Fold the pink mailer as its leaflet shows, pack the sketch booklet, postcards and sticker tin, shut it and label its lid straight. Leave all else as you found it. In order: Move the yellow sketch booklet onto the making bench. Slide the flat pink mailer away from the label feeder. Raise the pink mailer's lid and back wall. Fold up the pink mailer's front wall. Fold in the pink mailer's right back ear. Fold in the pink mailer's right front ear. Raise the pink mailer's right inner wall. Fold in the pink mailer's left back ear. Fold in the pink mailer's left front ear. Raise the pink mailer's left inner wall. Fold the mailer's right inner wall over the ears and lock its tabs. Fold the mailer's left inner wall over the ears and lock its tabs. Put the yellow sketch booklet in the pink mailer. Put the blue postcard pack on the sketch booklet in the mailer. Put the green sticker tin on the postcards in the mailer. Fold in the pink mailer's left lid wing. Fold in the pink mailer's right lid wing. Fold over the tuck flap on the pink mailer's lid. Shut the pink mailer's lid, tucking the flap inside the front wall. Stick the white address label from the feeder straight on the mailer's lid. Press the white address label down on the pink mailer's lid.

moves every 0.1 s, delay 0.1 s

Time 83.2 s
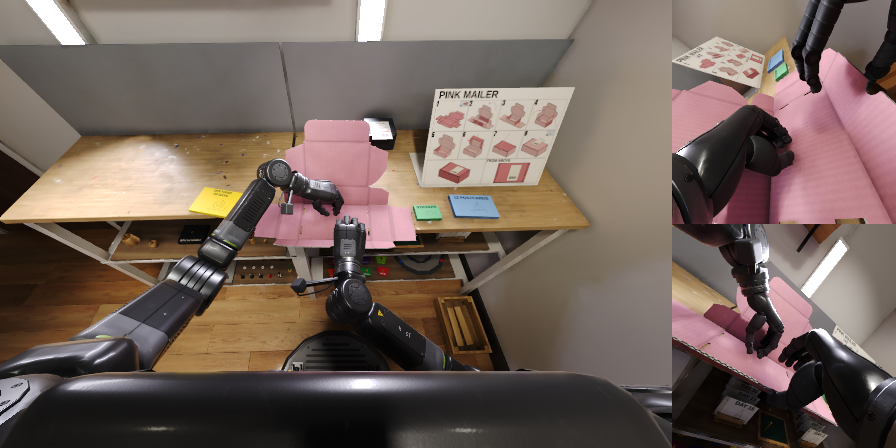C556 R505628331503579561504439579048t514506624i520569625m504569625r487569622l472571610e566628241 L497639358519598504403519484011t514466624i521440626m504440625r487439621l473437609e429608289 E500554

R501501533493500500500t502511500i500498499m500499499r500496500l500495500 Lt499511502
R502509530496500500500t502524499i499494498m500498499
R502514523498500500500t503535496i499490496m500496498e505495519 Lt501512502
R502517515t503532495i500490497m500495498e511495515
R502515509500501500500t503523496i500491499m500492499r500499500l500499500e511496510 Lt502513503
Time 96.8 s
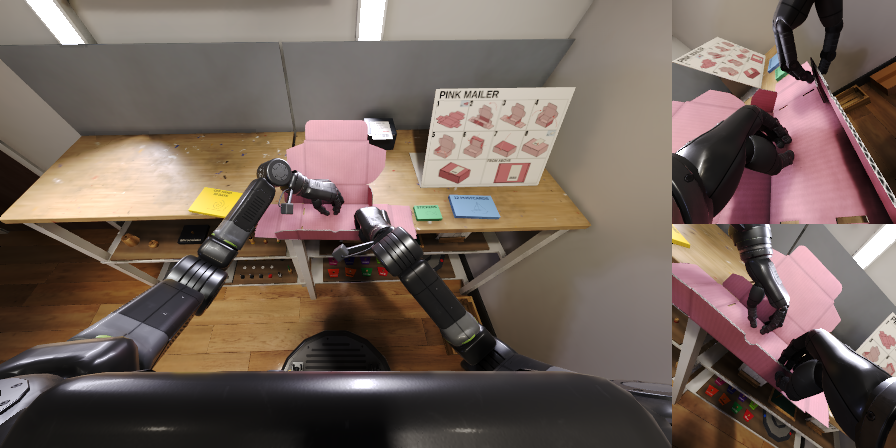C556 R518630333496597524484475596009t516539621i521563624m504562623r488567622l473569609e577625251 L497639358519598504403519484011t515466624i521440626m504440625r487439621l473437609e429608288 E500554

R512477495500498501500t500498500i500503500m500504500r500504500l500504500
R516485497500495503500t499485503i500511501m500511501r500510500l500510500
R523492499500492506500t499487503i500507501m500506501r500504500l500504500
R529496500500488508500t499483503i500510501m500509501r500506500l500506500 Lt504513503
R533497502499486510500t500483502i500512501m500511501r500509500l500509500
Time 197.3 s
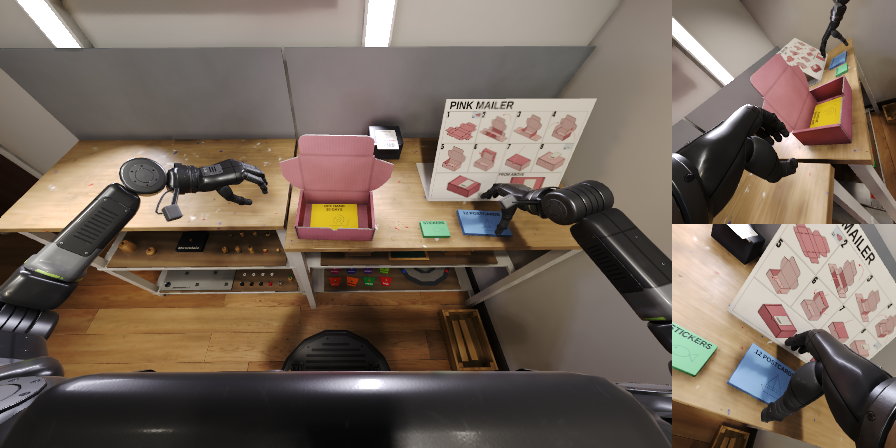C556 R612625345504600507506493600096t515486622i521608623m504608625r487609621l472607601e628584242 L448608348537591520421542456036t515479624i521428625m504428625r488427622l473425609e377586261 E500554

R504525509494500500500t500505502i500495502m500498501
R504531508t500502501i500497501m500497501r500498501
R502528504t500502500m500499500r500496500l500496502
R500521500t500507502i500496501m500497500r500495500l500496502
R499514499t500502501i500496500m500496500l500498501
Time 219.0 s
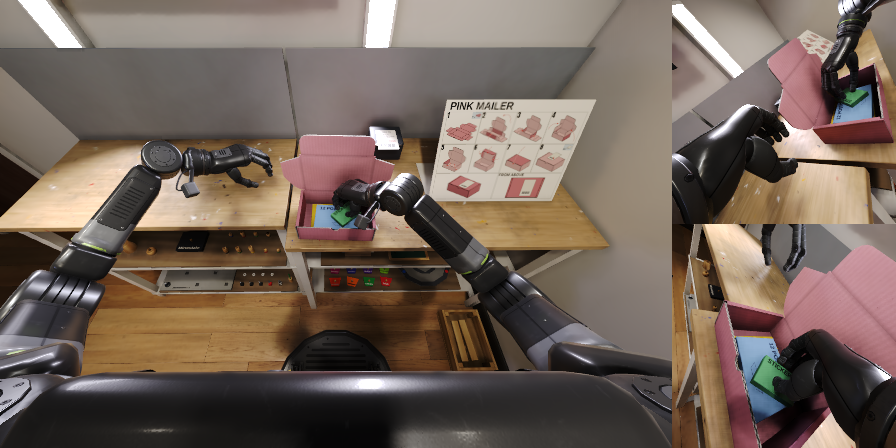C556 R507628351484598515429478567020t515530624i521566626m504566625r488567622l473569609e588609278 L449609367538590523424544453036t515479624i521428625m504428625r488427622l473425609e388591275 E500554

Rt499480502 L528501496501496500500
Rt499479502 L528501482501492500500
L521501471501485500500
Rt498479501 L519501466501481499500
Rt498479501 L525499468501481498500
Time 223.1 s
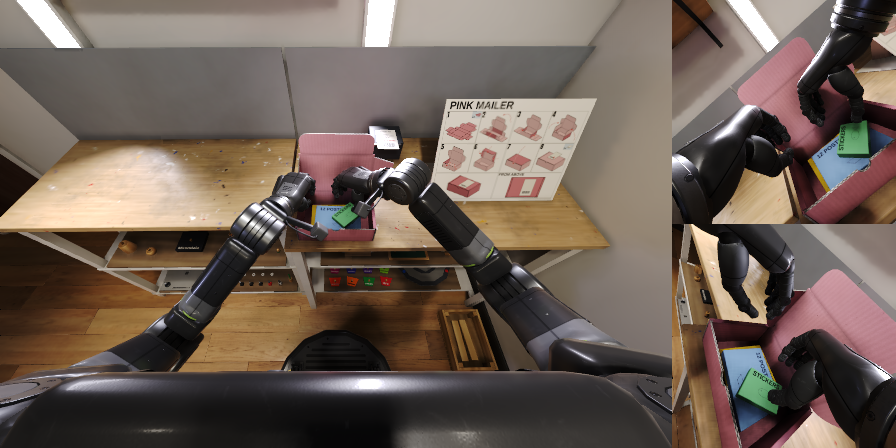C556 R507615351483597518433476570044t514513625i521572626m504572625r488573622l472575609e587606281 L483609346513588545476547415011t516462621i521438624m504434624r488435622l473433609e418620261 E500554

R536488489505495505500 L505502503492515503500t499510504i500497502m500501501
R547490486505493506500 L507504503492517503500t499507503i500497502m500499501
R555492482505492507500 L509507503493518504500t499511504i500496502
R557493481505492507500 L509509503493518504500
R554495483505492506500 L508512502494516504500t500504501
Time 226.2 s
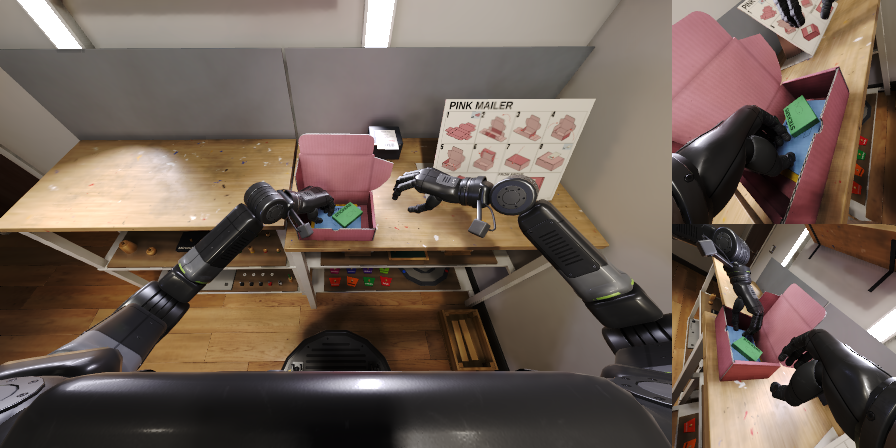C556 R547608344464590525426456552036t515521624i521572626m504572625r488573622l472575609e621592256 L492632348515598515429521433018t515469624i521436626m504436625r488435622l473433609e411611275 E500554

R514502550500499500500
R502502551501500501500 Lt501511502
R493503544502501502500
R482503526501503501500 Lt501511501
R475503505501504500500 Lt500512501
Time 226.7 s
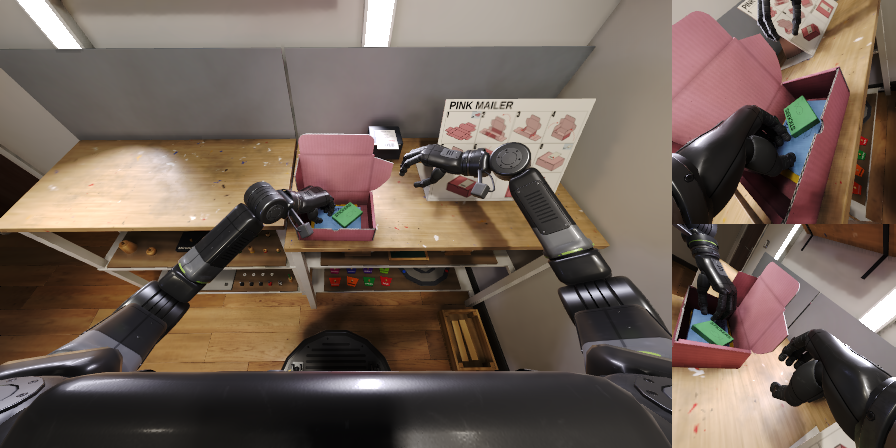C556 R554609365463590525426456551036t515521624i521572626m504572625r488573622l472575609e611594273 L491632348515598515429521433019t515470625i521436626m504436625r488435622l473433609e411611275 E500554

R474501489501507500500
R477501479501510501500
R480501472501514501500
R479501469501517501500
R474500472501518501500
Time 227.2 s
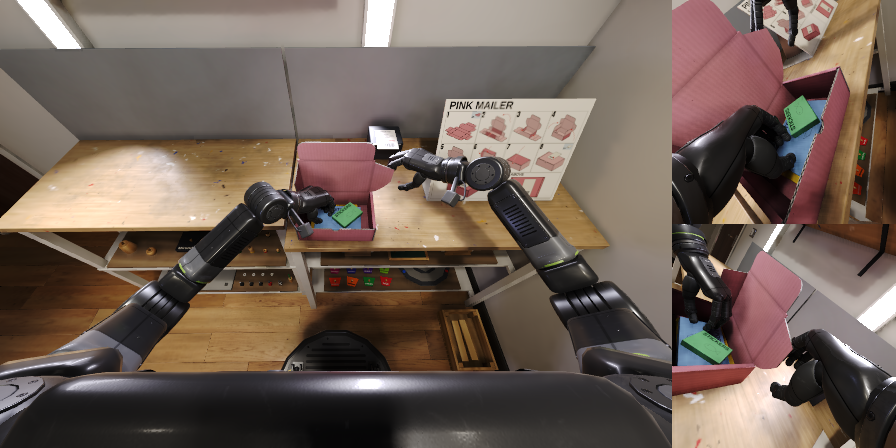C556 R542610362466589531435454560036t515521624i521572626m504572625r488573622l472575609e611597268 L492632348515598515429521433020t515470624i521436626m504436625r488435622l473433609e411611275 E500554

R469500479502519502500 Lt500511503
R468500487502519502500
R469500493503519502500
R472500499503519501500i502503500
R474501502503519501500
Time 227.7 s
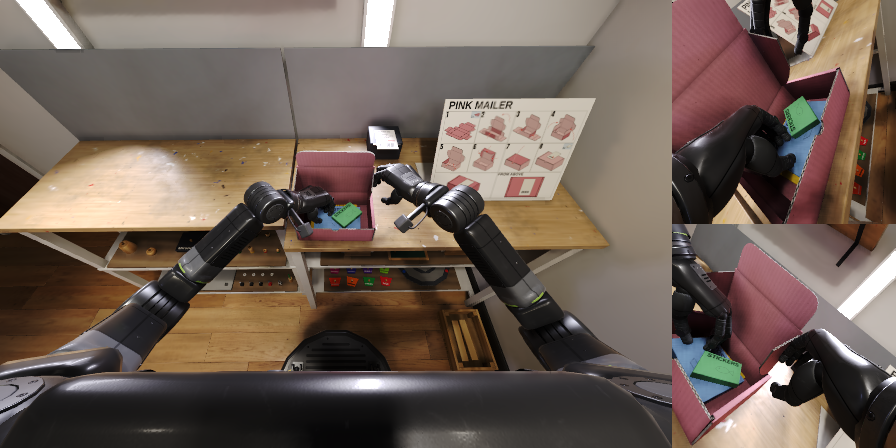C556 R529610353476586544460450576035t515521624i520570625m504572625r488573622l472575609e598612260 L491632348515598515429521433020t515471625i521436626m504436625r488435622l473433609e411610275 E500554

R477502507503519501500i502503500
R479502511503519501500 Lt500513501
R481502515503518500500e450511503
R484502517502516499500i500503500e464503510
R489502517501511499500i500503501e480499514
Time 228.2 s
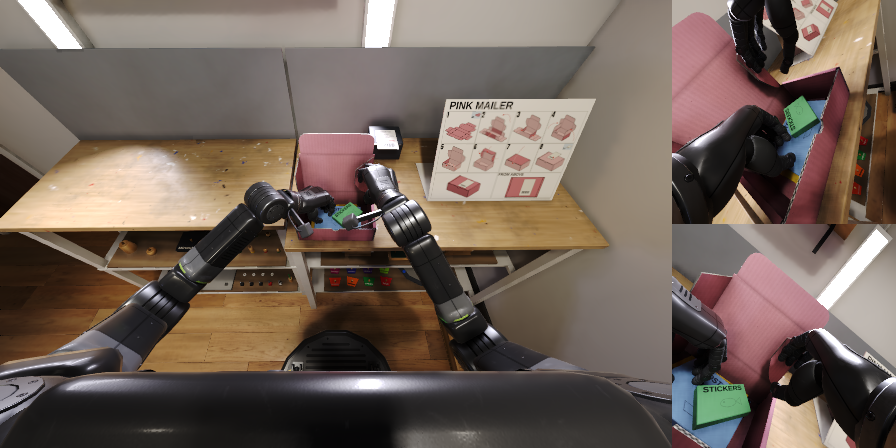C556 R520610356489583554485444582035t515521624i522571625m504572625r488573622l472575609e570624258 L492632348515598515429521433019t515470624i521436626m504436625r488435622l473433609e411611275 E500554

R494501514501505500500e492497512 L499511499
R499501508500501500500i500502501e501498507 Lt500514502
R503500499499496500500
R510500488497489499500i499501500m499502500
R513500477498486499500t500496500i499505499m499505500r500504500l500504500
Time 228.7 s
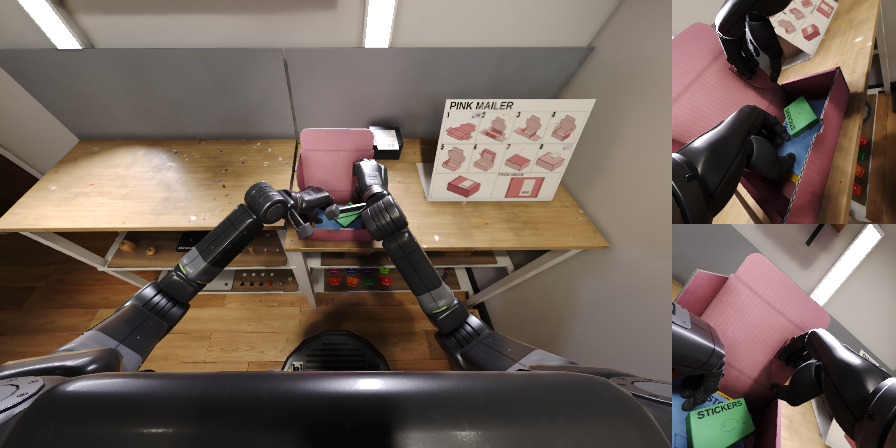C556 R517611361495582557494443582036t515521624i522574626m504572625r488573622l472575609e567623262 L492632348515598515429521433019t515470624i521436626m504436625r488435622l473433609e412611275 E500554

R507499467503492500500m500504500
R498497465509499502500i500505500m500503500
R490492472513503503500t500495500i500507500m500504500r500504500l500505500
R487485484515501503500i500504500m500504500r500504500l500504500 Lt500513503
R483471501514496503500t500493500i500504500m500507500r500506500l500505500 Lt500513503
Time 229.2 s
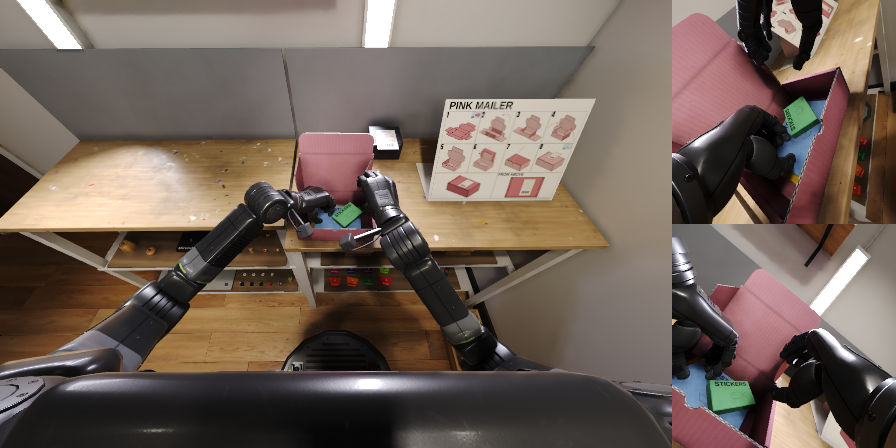C556 R519609348489578562486437577044t515518624i521579625m504576625r488577622l472579609e575626248 L492632348515598515429521433020t515471624i521436626m504436625r488435622l473433609e411611275 E500554

R482459514513491503500r500505500l500504500e503494526 Lt500513503
R481452521512489503500e508489542
R484458519509489503500
R490474511
hold
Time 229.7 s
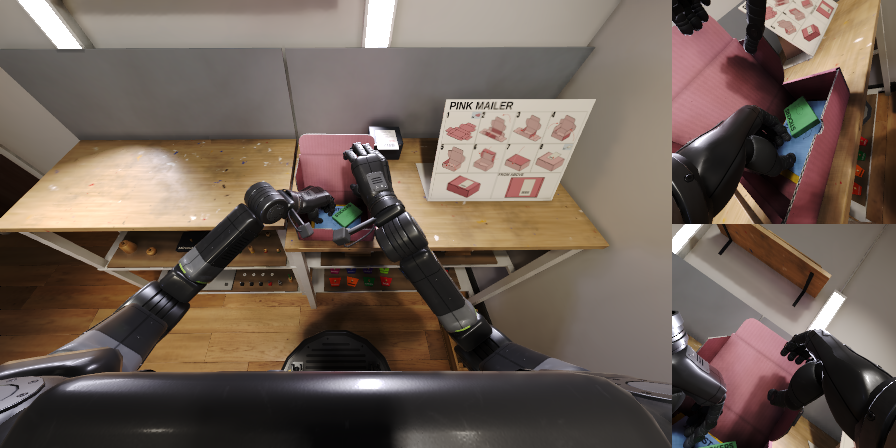C556 R509589352476560576482420557058t515510624i521583625m504584625r488584622l472586609e575623258 L492632348515598515429521433020t515470625i521436626m504436625r488435622l473433609e411611275 E500554

Lt500514501
hold
hold
hold
Re505498503
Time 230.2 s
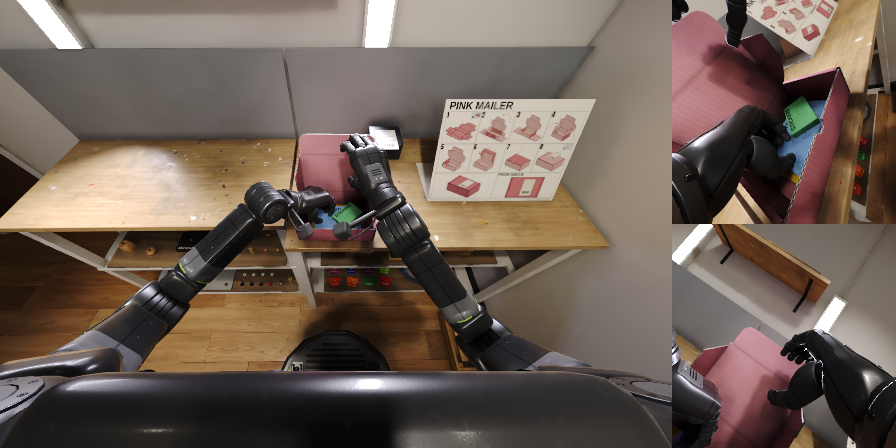C556 R508587353474559576481419556058t515510624i521584625m504584625r488584622l472586609e576622260 L492632348515598515429521433020t515470624i521436626m504436625r488435622l473433609e411611275 E500554

R499500501e518490512
Re530482521 Lt500513502
Re535475525
Re534472526
Re531469526
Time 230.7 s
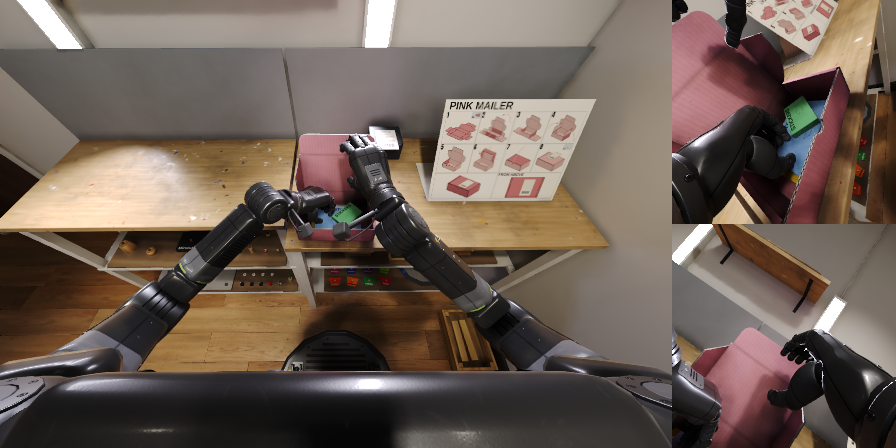C556 R508587353474559577481419556058t515510624i521584625m504584625r488584622l472586609e585616267 L492632348515598515429521433020t515471624i521436626m504436625r488435622l473433609e411611275 E500554

Re528468526
Re525466526
Re522464526
Re518463525
Re515462524 Lt500512503
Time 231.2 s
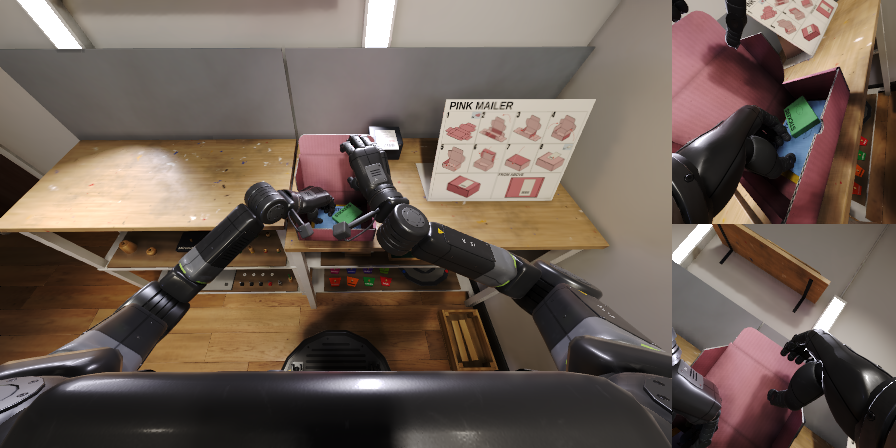C556 R508587353474559577481419556058t515510624i521584625m504584625r488584622l472586609e599600280 L492632348515598515429521433020t515471624i521436626m504436625r488435622l473433609e411611275 E500554

Re512463522
R500500501
Lt500512502
hold
hold
R500493514502500500500e499493505
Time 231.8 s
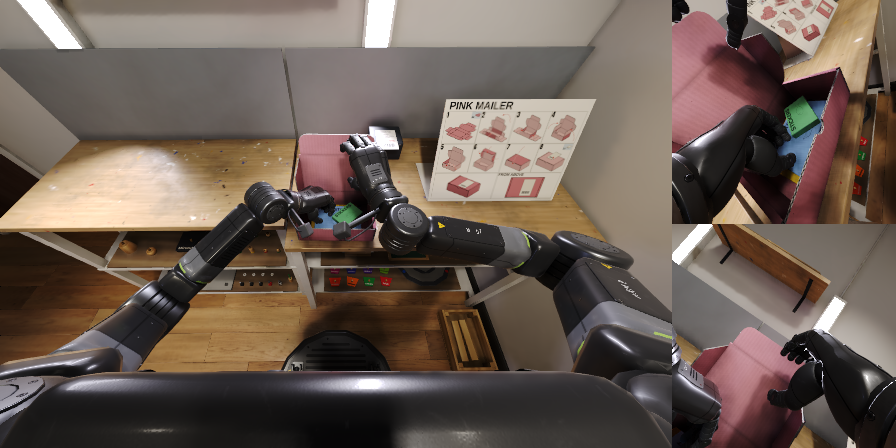C556 R508587353474559577481419556058t515510624i521584625m504584625r488584622l472586609e603586288 L492632348515598515429521433020t515470625i521436626m504436625r488435622l473433609e411611275 E500554

R500488527503500501500e497490509
R500489533e495491510 Lt500513501
R500496530501500500500e495496508
R500504526501500500500e495499505
R500511522
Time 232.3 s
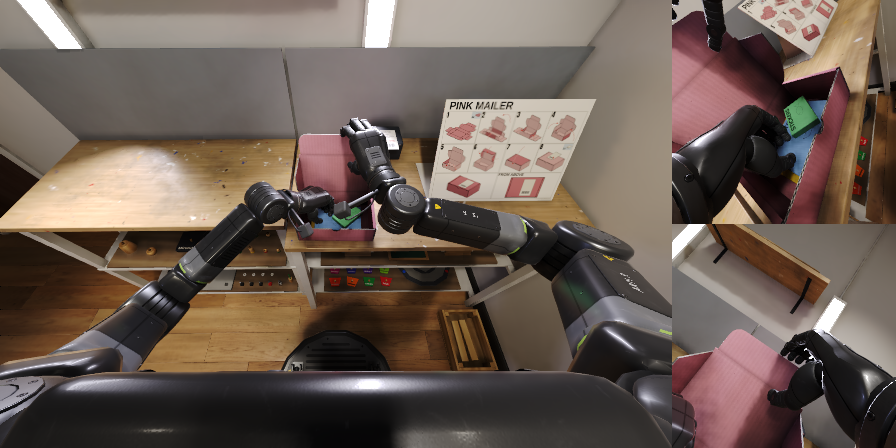C556 R508583362474557578482418554058t515510624i521584625m504584625r488584622l472586609e602583292 L492632348515598515429521433020t515470624i521436626m504436625r488435622l473433609e411611275 E500554

R500513520
R500513519
R500512518 Lt499512502
R500511518
R501510518501500500500i500499500
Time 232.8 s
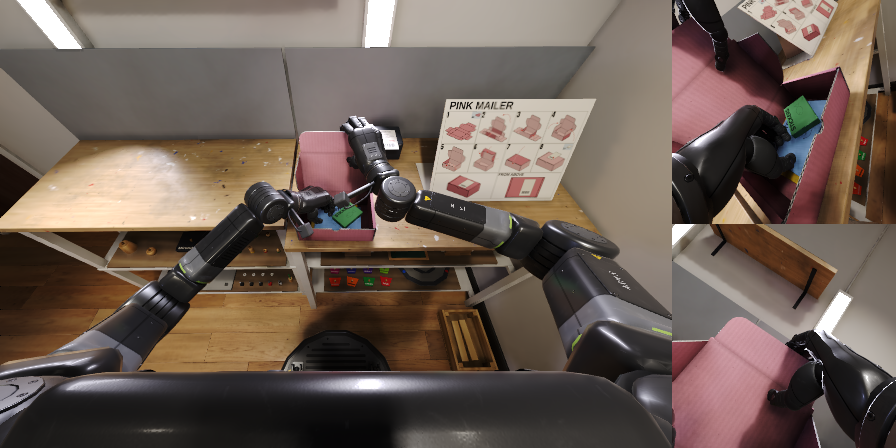C556 R508589373474556579482417553058t515510624i521584625m504584625r488584622l472586609e599585293 L492632348515598515429521433020t515471624i521436626m504436625r488435622l473433609e411611275 E500554

R501510517503500501500e493506501
R501511516508500503500i500495500e492513497 Lt500512502
R502512515512500504500t499501501i500494501
R502515511514500504500t499502501i500493501
R502519506514500504500t498502501i500492501 Lt500512503
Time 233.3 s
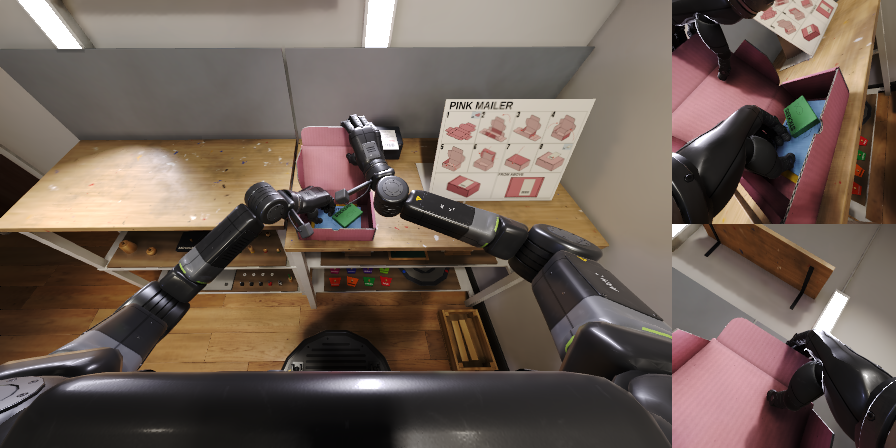C556 R509592382472548583485412546061t516509624i521588625m504584625r488584622l472586609e596589293 L492632348515598515429521433020t515470624i521436626m504436625r488435622l473433609e411611275 E500554

R502522501512500504500t499503500i500496500m500499500r500496500l500501500
R501524498508500503500t500506499i500495500m500498500
R502526493501500501500t501510499i499492500m500497500l500499500 Lt500512502
R503525490496500499500t501511498i499490500m500497499
R504520492493500498500t501511498i499488499m500495499r500498500 Lt500513502
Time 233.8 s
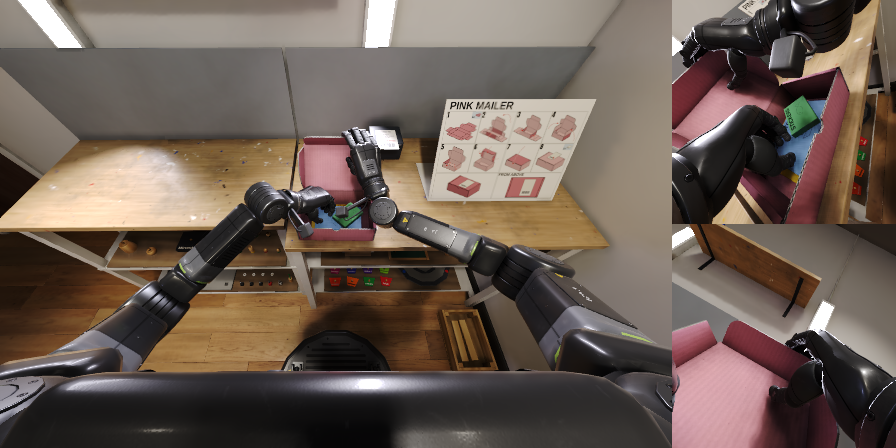C556 R510600382470533589489406532052t515518624i522588625m504582625r488580622l472589609e592598288 L492632348515598515429521433019t515469624i521436626m504436625r488435622l473433609e412611275 E500554

R502513496494500498500t500508498i500489499m500493499r500495500l500499500
R501508499t500506499i500489499r500498500l500499500
Rt500504500i500490500m500492500r500498500
Rm500493500r500498500l500499500
R500500501500500500500t500502500i499492499m500493499 L500500501500500500500t500513502
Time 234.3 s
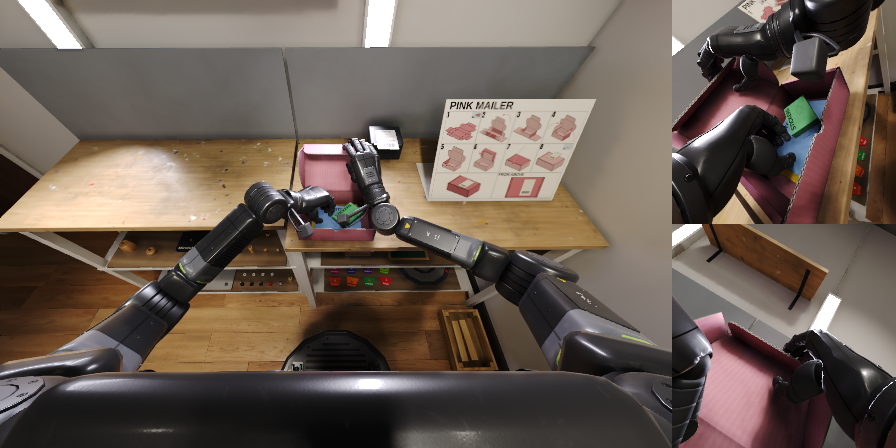C556 R510605379471540587487408538033t516530622i521579625m504578625r488578622l473586609e593599286 L492632348515598515429521433019t515470624i521436626m504436625r488435622l473433609e412611275 E500554

Rt500502500i499492499m500493499 Lt500514501
Rt500503500i499492499m500493499r500498500l500499500
Ri500493500 Lt499507500
Rt500502499i500493499m500494499r500498500
Rt499484502i500501500m500502500r500501500l499495500 Lt499503501
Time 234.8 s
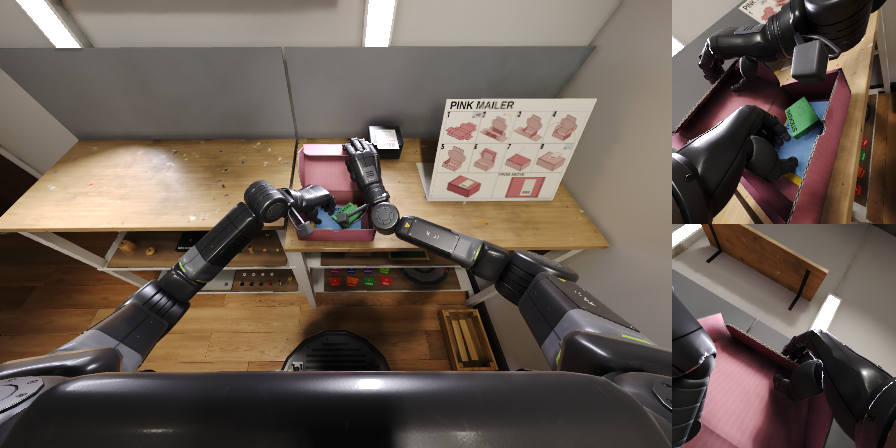C556 R510604379471540587487408537025t516534622i521575625m504574625r488575622l473584609e593599285 L492631348516598515429521433027t516477625i521436626m504436625r488435622l473433609e412610275 E500554

Ri500502500m500503500 Lt499502501
Rm500503500l500496500 Lt499501500
Rm501501500r500501500 Lt499500500
Lt499499500
Rt500496500i500499500m501502500r500503500l500502500 Lt499498500
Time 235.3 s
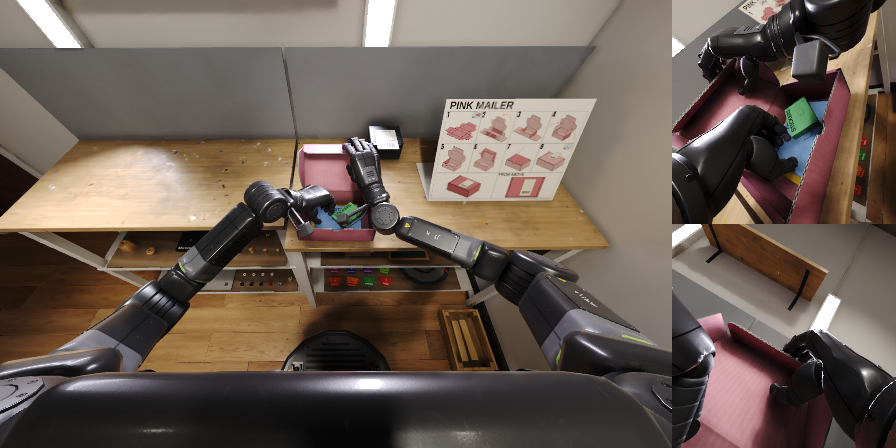C556 R510604379471540587487408537045t515518624i521579625m504578625r488576622l472579609e593599285 L492631348515598515429521433026t515476625i521436626m504436625r488435622l473433609e411610275 E500554

R501500500501500501500t500496500i499500500m500503500r500504500l500503500 L499507499t499497500
R501498500502500501500t500501500i500499500m500501500r500498500l500498500 L499512498t499496500
R501501500500501500500t500507500i500496500m500497500r500495500l500495500 L499513498t499496499
R501506500496501499500t501512499i500492500m500495500 L500513499499499501500t499497499
R501511499493500498500t501514498i500490499m500495499r500498499 Lt500498500
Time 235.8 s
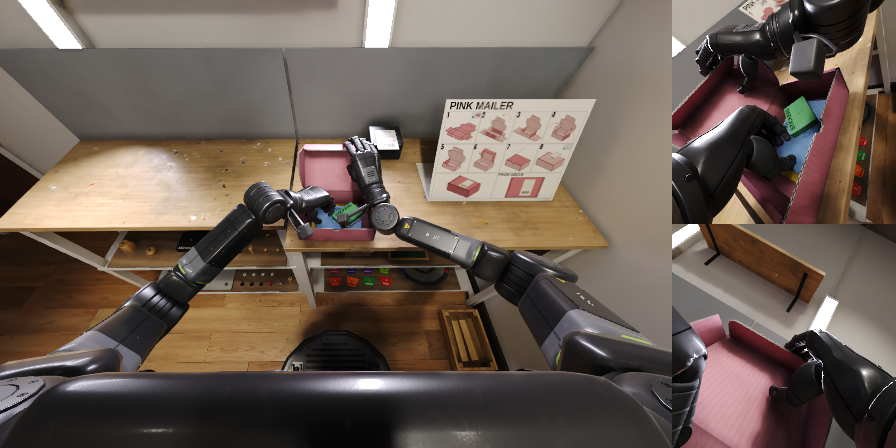C556 R510604380471538588488407536048t515518624i521582625m504580625r488577622l473578609e593599286 L492632348516598515429522433021t514472625i521436626m504436625r488435622l473433609e411611275 E500554

R501512497492500498500t501511498m500495499r500497499
R501510497494500498500t499493501i500496500m500496500r500499500l500501500
R501507499496500499500i500496500r500499500
Rm499495500 Lt501499500
Ri499495499m499493499r500497500l500501500
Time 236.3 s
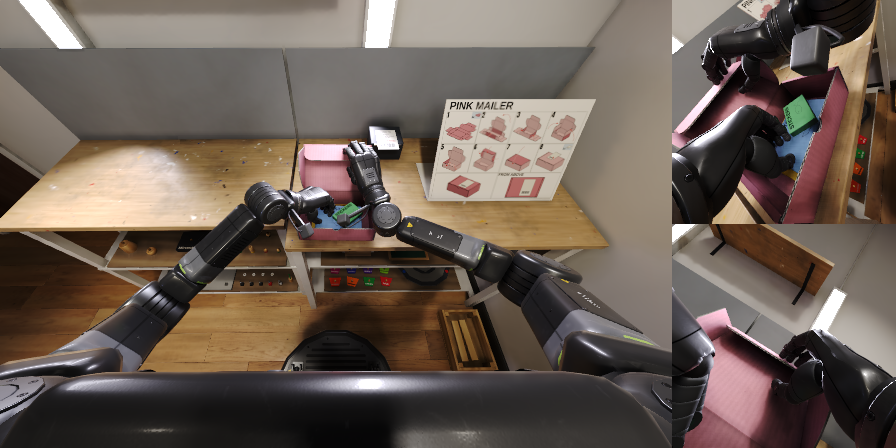C556 R510607378472546584485411543037t515526624i521578626m504579626r487577622l473576609e594599286 L492632348515598514429521433020t514471624i521436626m504436625r488435622l473433609e412611276 E500554

hold
Ri499494500m500492499 Lt502498501
Ri500495500m500492499 L501511501
Ri500495500m500491498
Rr501498499
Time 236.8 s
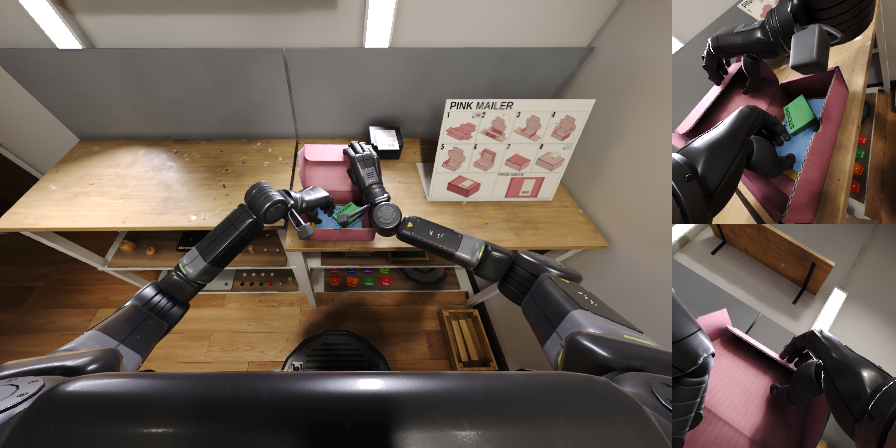C556 R510607378472546584485411544042t515519624i521575626m503578626r487576622l473577609e594599286 L492632348515598514429520433020t514470624i521436626m504436625r488435622l473433609e412611276 E500554

R501503499t500496500i500500499m501495498r501502499l500504500 L501510501
R502501492498500500500r500503499 L501507501t502499500
R502498484497500499500i500501500m501496498 L501501501500500499500t502503500i500497500m500496500r500497500l499497500
R502495477496500499500t500494500i500505500m500499498r500506500l500505500 L502493501501500498500t502504500i500496500r500496500l499496500
R501494473495500499500t500497500i500504500m500498498r500504501l500502500e513495494 L502483499503500497500i500498499m500497500r500497500l500497500
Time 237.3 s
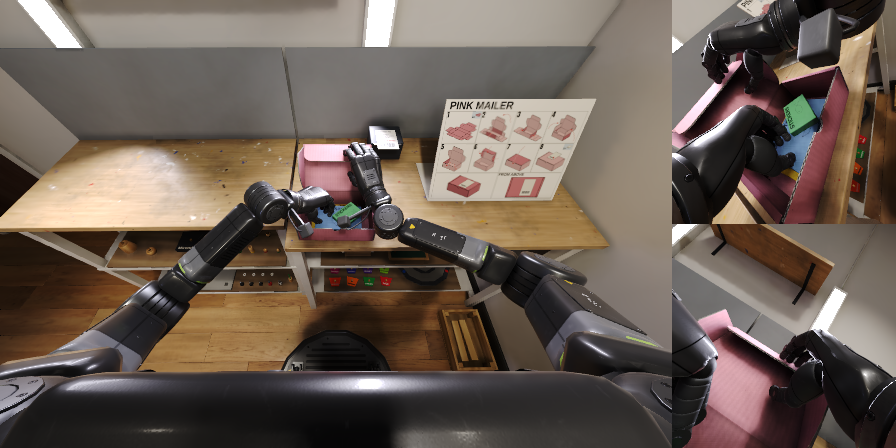C556 R510606375472548583485412545046t515516624i521576625m504578626r488578621l473581609e596599284 L491632347515598514429520433020t515470624i521435626m504435625r488435622l473433609e411610275 E500554

R500494471495500499500t500495500i500506500m500500499r500505501l500504500e513494494 L499473492506500494500t500504500i500497500m500497500r500497500l500497500
R500495470496500498500m500499499e511496494 L494469486508500492500t499502500i500498500m500498500
R499496469495500498500m500499500e510498493 L488471483508499492500
R499497468494500498500e509498493 L482475482506498493500t499501500
R500496467493500498500e509497494 L471479481505496494500
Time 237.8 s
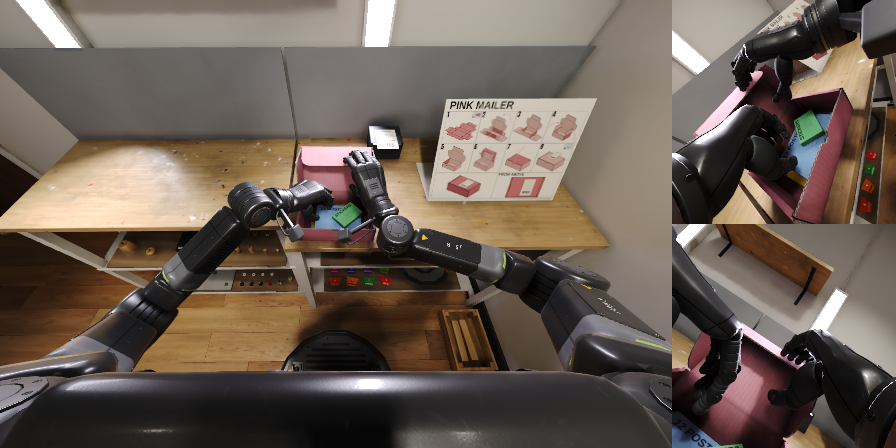C556 R510603361473554580483416551057t514510624i521583625m504583624r488584622l473586609e601597280 L490620343524594523432533435030t516475625i521431625m504431625r488430622l472428609e406610270 E500554

R500494466491500497500e508495497 L461482481505495495500
R499487466487500496500e506490505 L454484483504495497500
R499479472484501495500m500500501e501483515 L453485491502496499500
R497470488482501494500m500502501 L456486506497500502500
R494463505481502493500 L459487522493503506500
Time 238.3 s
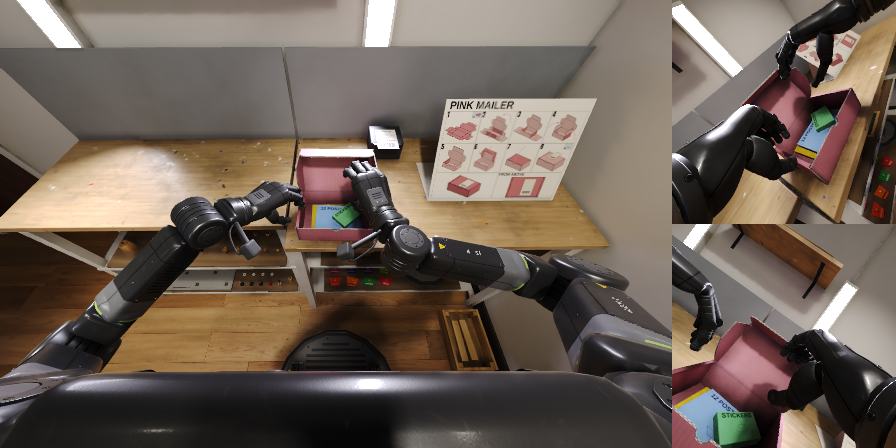C556 R510600345476567570479426564057t514510624i521583625m504581625r488584622l473586609e605593281 L473611336529590532439543433030t515476625i521431625m504430625r488430622l472428609e388604255 E500554

R492462519480502493500 L464489535490506509500
R492465525479503494500 L472491535490506509500
R494473523480503494500 L485494521494504506500
R495482519480502494500e477470526 L496497506
R497487520480502495500e478472522
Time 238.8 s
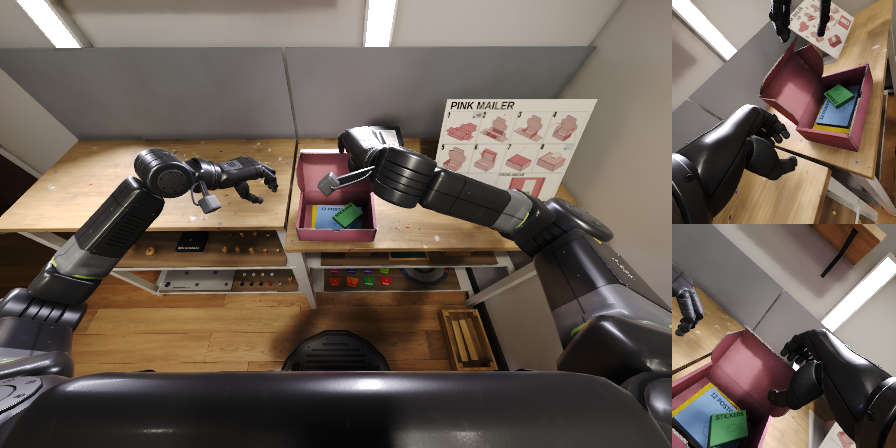C556 R508583350489590541476457587058t514510624i521583625m504583626r488584622l473586609e594577300 L455606348519596518430527433030t515476625i521431625m504430625r488430622l472428609e383590266 E500554

R497489525481502496500
R498492528483502496500 L501499499500500500500
R499494525487502497500
R500496514
hold
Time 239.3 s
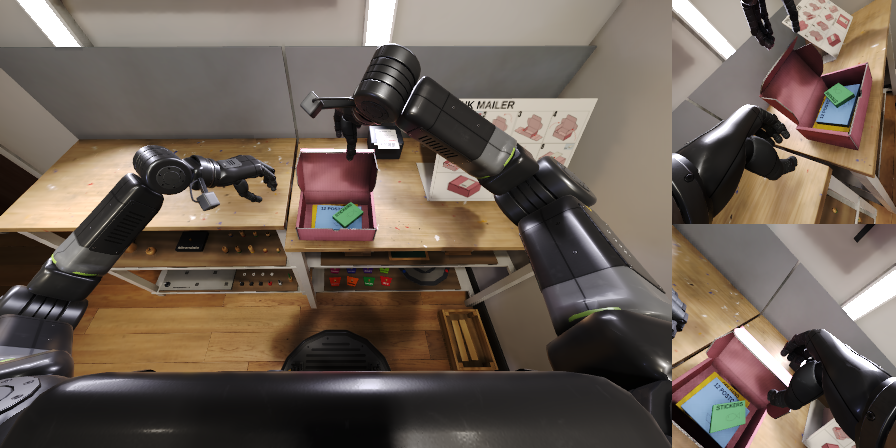C556 R506579361497599513476486596058t514510624i521583625m504583626r488584622l473586609e582565309 L454606348519597518430526433030t515476625i521431625m504430625r488430622l472428609e383590267 E500554

R502498498501500500500
hold
R501500499500500500500
hold
hold
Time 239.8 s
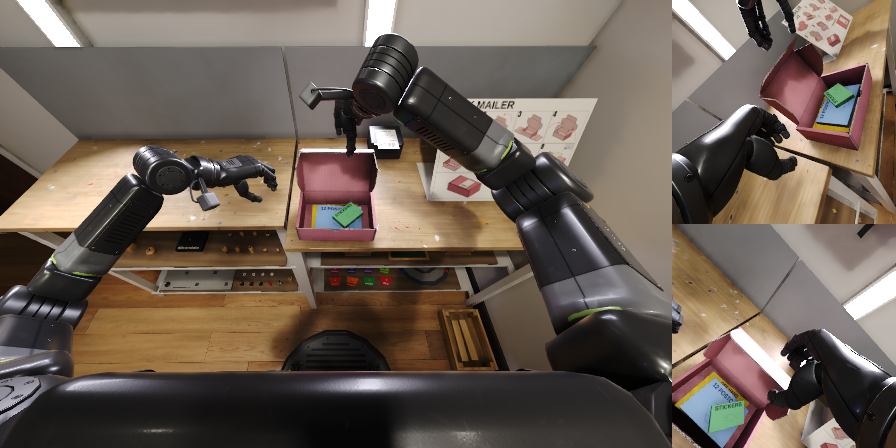C556 R506578363498599510477489597058t514510624i521583625m504583626r488584622l473586609e582564310 L455606348519597518430526434030t515476625i521431625m504430625r488430622l472428609e382590266 E500554

R501499499 L501498498
hold
hold
hold
R501500520497500499500
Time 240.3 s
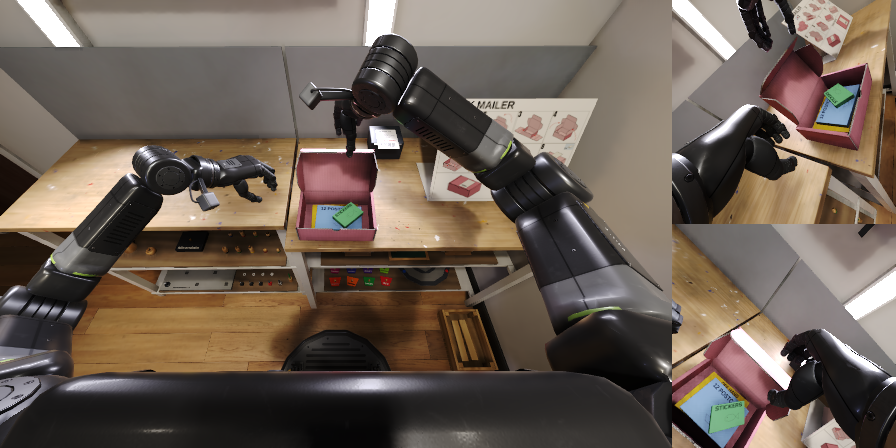C556 R506578363498599510477490597058t514510624i521583625m504583626r488584622l473586609e582564310 L455606348519597518430526433030t515476625i521431625m504430625r488430622l472428609e382590266 E500554

R501502538495500499500t501501500i500499500r500499500l500499500
R501507537494500499500
R501512522495499499500t500503500i500497500m500497500r500497500l500498500
R502516507496499499500t500503500i500499500m500499500r500496500l500496500
R503518497t500505500i500497500m500498500r500494500l500494500
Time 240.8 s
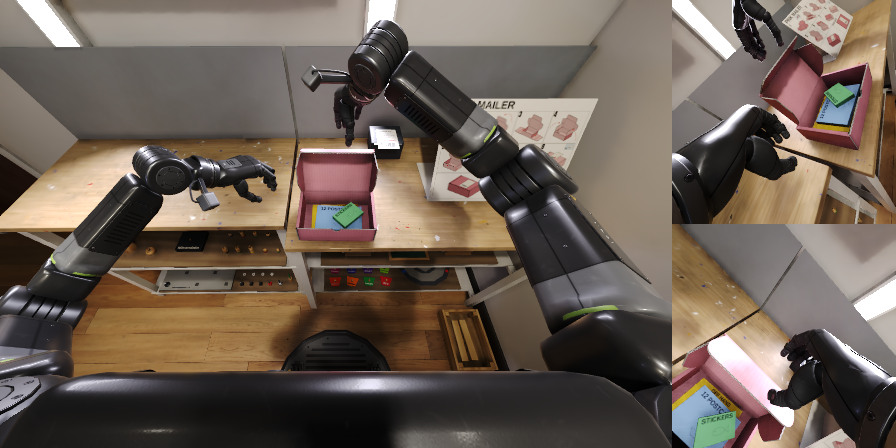C556 R506581375499600502476498597056t515511624i521582625m504582626r488583622l473585609e576562311 L455606348519597518430526433030t515476625i521431625m504430625r488430622l472428609e383590266 E500554

R503516491i500496500m500495500r500496500l500497500
R502512488t500504500i500495500r500496500l500497500
R501509486t500502500i500499500m500499500
R501508484t500505500i500497500m500499500r500496500l500495500e507504497
R501509480t500505499m500499499
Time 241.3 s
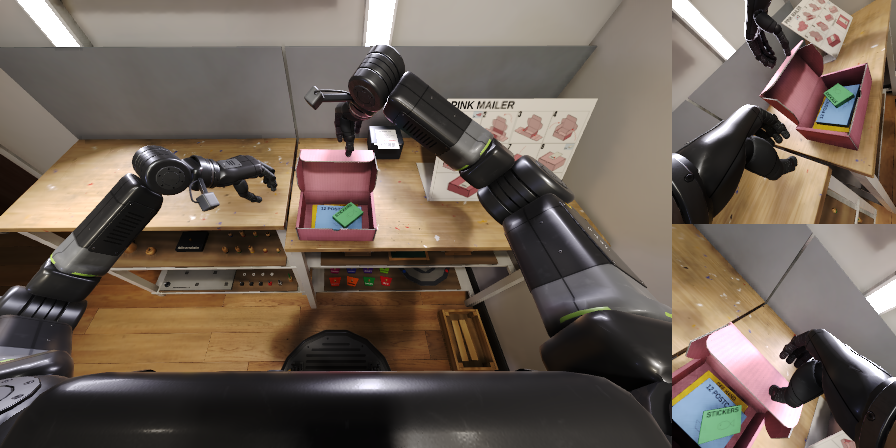C556 R507588372500600500476500597045t515517624i521577625m504577626r488576622l473579609e578567310 L455606348519597518430526433030t515476625i521431625m504430625r488430622l472428609e382590266 E500554

R501511475t501505499i500497499m500498499
R501514471t501504500i500497500m500497500
R501515470i500497500m500498500
R501516470503501501500
R501518470508500502500t500502500i500497500m500497500r500495500l500495500
